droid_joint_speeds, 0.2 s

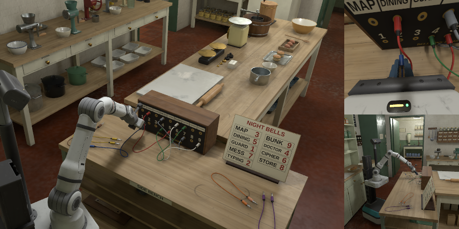R joints -32 33 94 -27 15 35, 674 348 85, 59 23 -78, 35 -94 -1, 13. Torso joints 390. Base. Camera -282 -1109 1297, 53 65 -54, 80 -60 6

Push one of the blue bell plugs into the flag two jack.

[0.03, 0.15, -0.19, 0.14, 0.03, -0.16, 1.00, 0.000, 0.000, 0.000, 0.00]
